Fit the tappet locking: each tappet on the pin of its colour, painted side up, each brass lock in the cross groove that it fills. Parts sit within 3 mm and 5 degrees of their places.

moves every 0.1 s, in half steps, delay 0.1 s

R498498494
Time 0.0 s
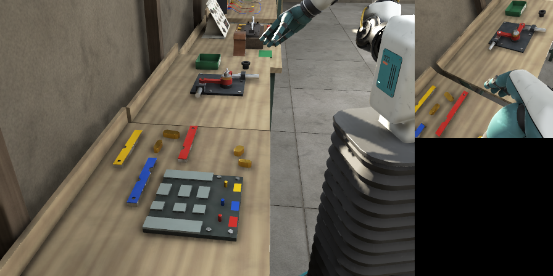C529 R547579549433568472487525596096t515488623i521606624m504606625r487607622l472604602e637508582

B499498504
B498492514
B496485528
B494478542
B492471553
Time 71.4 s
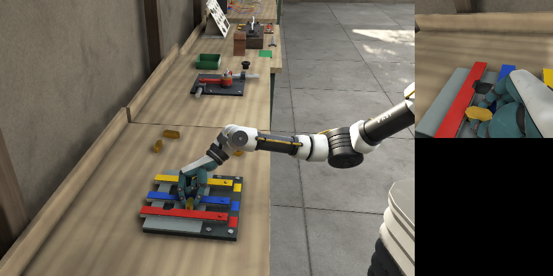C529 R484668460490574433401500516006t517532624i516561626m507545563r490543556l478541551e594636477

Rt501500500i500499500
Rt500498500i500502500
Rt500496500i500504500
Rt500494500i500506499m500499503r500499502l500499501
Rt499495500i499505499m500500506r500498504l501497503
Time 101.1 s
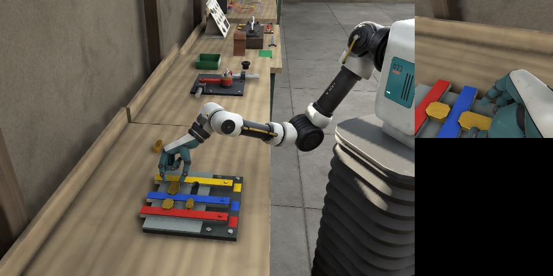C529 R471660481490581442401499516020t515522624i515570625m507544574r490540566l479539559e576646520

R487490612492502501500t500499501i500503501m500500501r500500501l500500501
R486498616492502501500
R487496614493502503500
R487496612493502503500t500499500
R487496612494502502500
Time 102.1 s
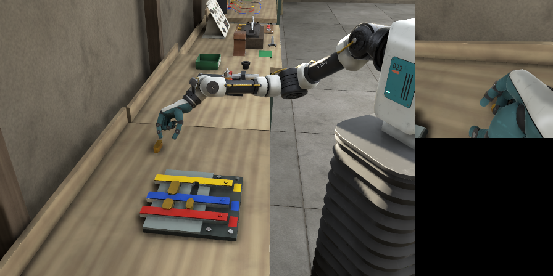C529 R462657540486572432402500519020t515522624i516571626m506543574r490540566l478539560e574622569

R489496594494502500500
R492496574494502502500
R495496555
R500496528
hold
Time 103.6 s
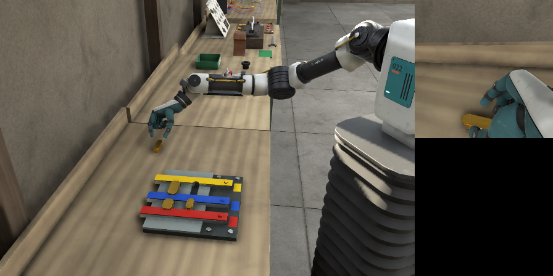C529 R452664549485571432402500521020t515522624i516571626m506543574r490540566l478539560e562620559

R502528493
R503512497
hold
R506496498
hold
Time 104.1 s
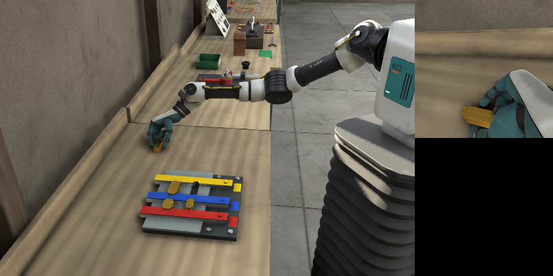C529 R452672547486572432402500521020t515522624i516571626m506543574r490540566l478539560e559621554

Rt500506500i500494500
R504494500
R505494502t500505500i500493500
Rt500505500i500493500
Rt500504500i500493500
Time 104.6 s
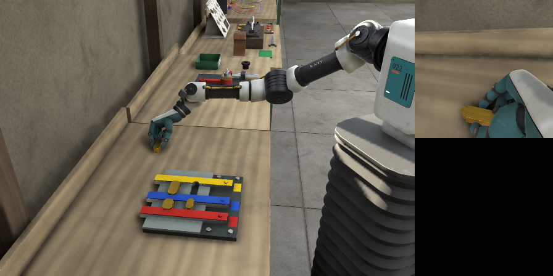C529 R452672547486572432402500521011t515528624i516565626m506543574r490540566l478539560e560621555

Rt500504500i500498499
Rt500504499i501494498
Rt501510497i502488496m500500498r500500498l501501498
Rt501516495i503481494m500500497r500500497
R506494498t501517494i503481493m500500497r500500497l501500497
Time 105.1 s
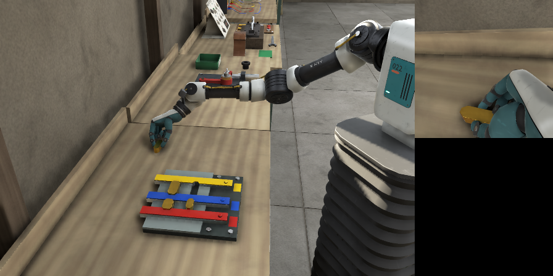C529 R452672547486572432402500521007t515530625i516561626m506544574r490540566l479539559e560621555

Rm500500497r500500497l501500497
Rt502517494m500500497r500500497
Rm500500497r500500497l500500498
Rm500500497r500500497l500500498
hold
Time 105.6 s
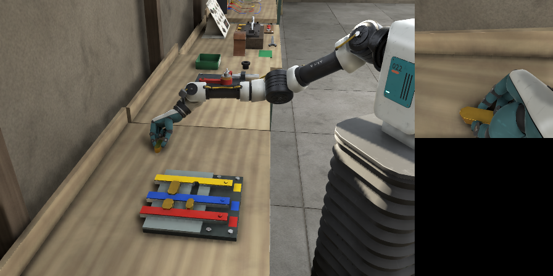C529 R452672547486572432402500521006t515530624i516560626m507544569r490540561l479540555e560621555

R503492497t502517495m500500497r500501497l500501498
hold
Rt502518495m500500497l500501498
R506492498
Rm500501498r500501499l500501499
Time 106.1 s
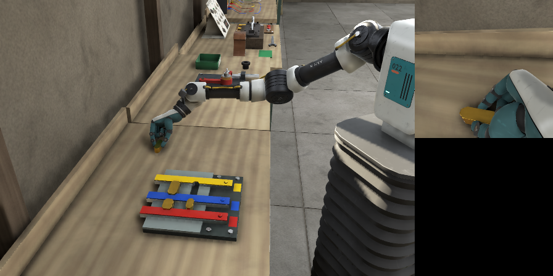C529 R452672547486572432402500521006t515530624i516560626m507544564r490541557l478541552e560622555

hold
R504480499
R504456499r499502499
R510438486
R523434464500498500500
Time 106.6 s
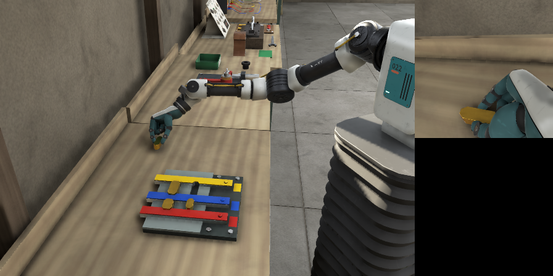C529 R452666547486572432402500521007t515530624i516560626m507545563r490543556l478542551e561622557

R537448435
R546470412500498500500
R550490400
R550494395498498501500
R552496395498496501500
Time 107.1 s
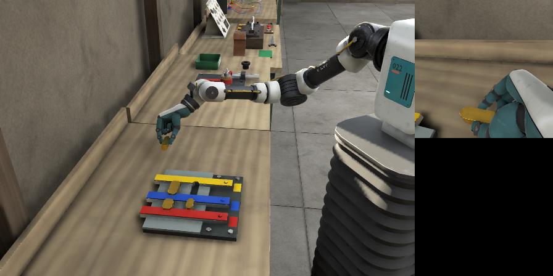C529 R462658527486572432402500520007t515530624i516560626m507545563r490543556l478542551e573628562

R553496397
R552496399500496500500
R551496397
R551496397
R550496400500498500500
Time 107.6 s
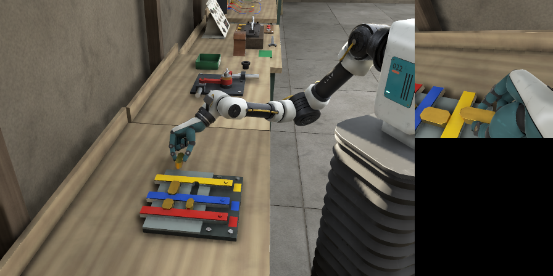C529 R476658500488572432402500517007t515530624i516560626m507545563r490543556l478542551e582641551

R546496408500496500500t503518494i502483494
R540496419
R531498435
R520506458
R513508478498498501500
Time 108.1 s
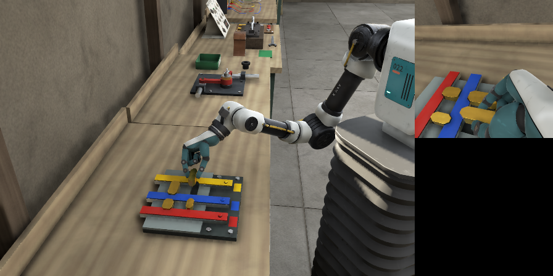C529 R486659480489572432401500516007t515531624i515560626m507545563r490543556l478542551e590651528

hold
hold
hold
hold
R501496497
R501498497
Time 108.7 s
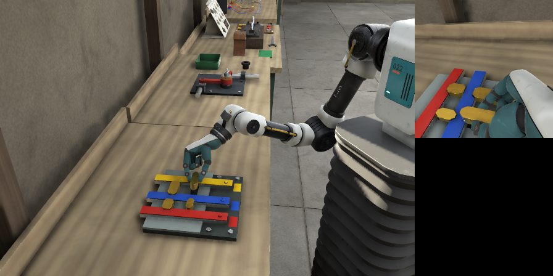C529 R487660478489572431401500515007t515531624i515560626m507545563r490543556l478542551e591652526

hold
hold
hold
R502498499494502500500
R500500500488504502500
R501506502486504503500
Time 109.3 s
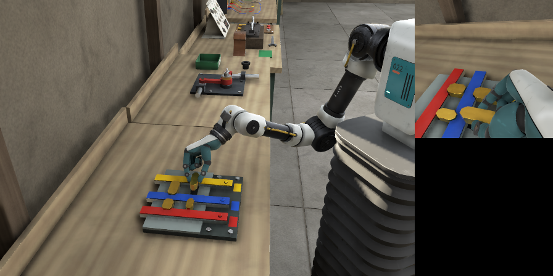C529 R487661478489570429401500516007t515531624i515560626m507545563r490543556l478542551e592652527

R503510501490502502500
R502512499494502500500
R502510499
R502506499
R503500503
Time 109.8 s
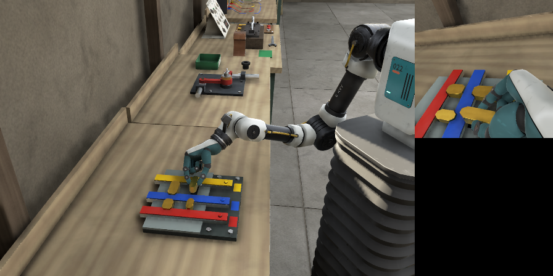C529 R486664478487565425402500518007t515531624i515560626m507545563r490543556l478542551e594652528

R502498506
R502498506
R503502501
R502506499503500501500
R501506497506500500500
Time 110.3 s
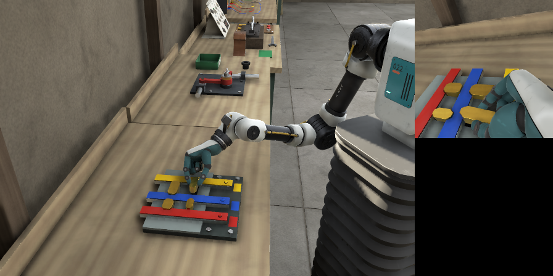C529 R487665479487565425402500518007t515531624i515560626m507545563r490543556l478542551e594652529

R500504496508500499500
R500502496510500498500
R502502495510500498500
R503500497508500499500
R503498497506500500500
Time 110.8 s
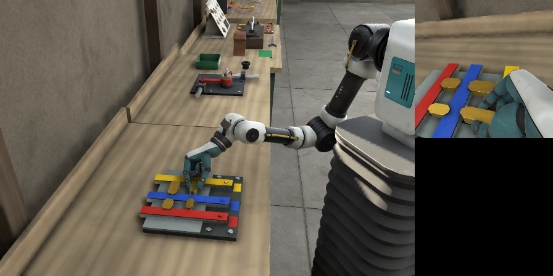C529 R486667479487570430402500518007t515531624i515560626m507545563r490543556l478542551e594653526

R501496497
R501496497502500499500
hold
hold
Rt502513496i502486495
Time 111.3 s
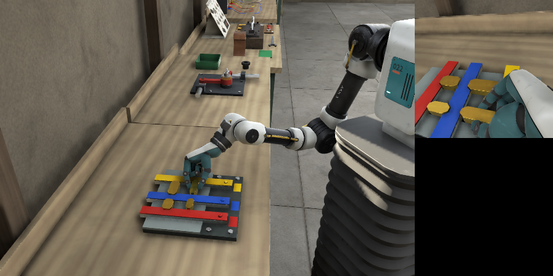C529 R486668478488572432402500518007t515531624i515560626m507545563r490543556l478542551e594653524

Rt501504499i501495499
Rt500499500i500501500
Rt500497500i500503500
Rt500496500i499505500
Rt500493500i499509499m500499505r500498504l501498502
Rt500497500i500506499m500499504r500499503l501497503
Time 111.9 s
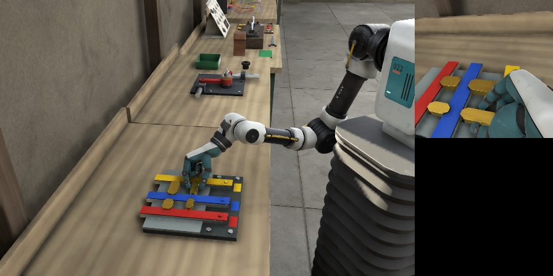C529 R487667478488572432402500518013t515527624i515565626m507545563r490543556l478542551e594653524

Rm500499507r500498507l500498505
Ri500499500m500500504r500500504
Ri500499500m500500506r500500504l501500503
Rm500500502r500500502l501500502
Rm499500502r500500502
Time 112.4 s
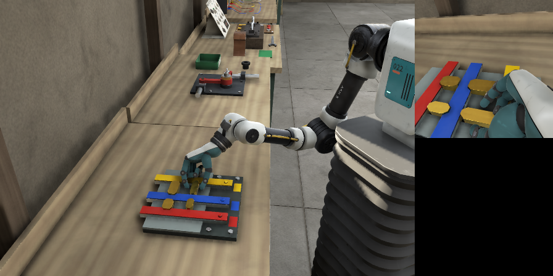C529 R487667478488572432402500518017t515524624i515569625m507544572r490541563l479539557e594653524

Rm499500502r500500502l500500502
R502494499
R502476499r500499501
R504454499
R511430500498500501500
R519416504496500501500
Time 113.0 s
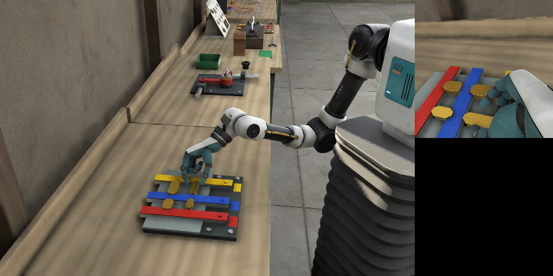C529 R487661479488572432402500518017t515524624i515569625m506543574r490540566l478539559e593652525

R533408509494498502500
R550410513492498501500
R569424519488500502500
R581438523486500503500
R588458522485500501500
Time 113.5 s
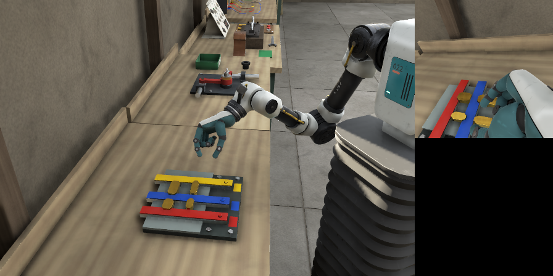C529 R499640482486567427402499518017t515524624i515569625m506543574r490540566l478539559e594651536

R585472521485500501500
R573486517486498503500
R556494511488498502500
R531498503
hold
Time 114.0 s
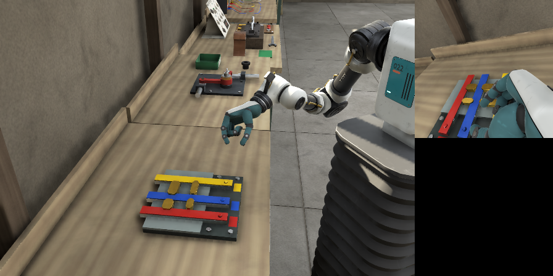C529 R518635488485558420402500518017t515524624i515569625m506543574r490540566l478539559e609640564

hold
R498500494
hold
hold
hold
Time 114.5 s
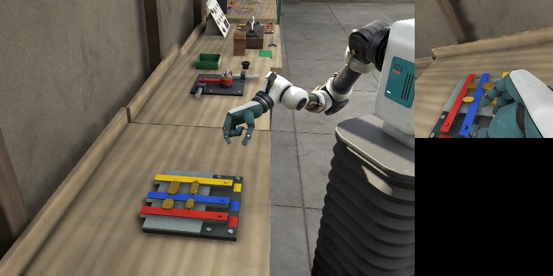C529 R518635487485557419402500518017t515524624i515569625m506543574r490540566l478539559e610639566

hold
hold
hold
hold
hold
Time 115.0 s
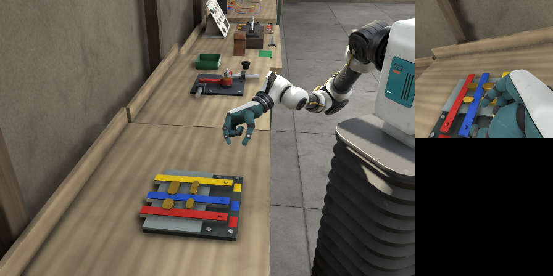C529 R518635488485557419402500518017t515524624i515569625m506543574r490540566l478539559e610639566

done
